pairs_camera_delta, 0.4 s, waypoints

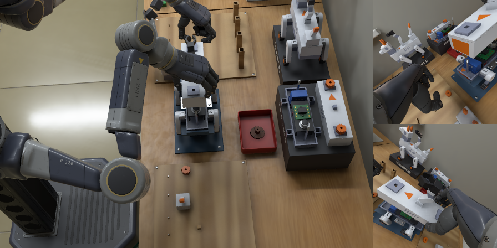R 20 -97 1171, 7 52 85, 100 -9 -3, 52, tips 15 11 124, 21 79 126, 4 79 125, -12 78 122, -28 75 109. L 30 -241 1387, 2 70 71, -97 -16 18, 16, tips 17 -25 106, 17 -69 107, 6 -44 74, -10 -40 66, -21 -39 59. Base. Camera 1181, -7 -52 -85

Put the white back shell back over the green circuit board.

R: position x=+6 y=+30 z=+45 rotation rx=+2.1 ry=-0.3 rz=-0.6 grip=-15 thumb thumb_x=+0 thumb_y=+28 thumb_z=-5 index index_x=+0 index_y=-15 index_z=-2 middle middle_x=+0 middle_y=-8 middle_z=-1 ring ring_x=+0 ring_y=-5 ring_z=-1 little little_x=+0 little_y=+0 little_z=+0 | L: grip=+1 index index_x=+0 index_y=+0 index_z=+0 middle middle_x=+0 middle_y=+0 middle_z=+0 ring ring_x=+0 ring_y=+0 ring_z=+0 little little_x=-1 little_y=+0 little_z=-1 | base forward=+0 left=+0 turn_left=+0.0
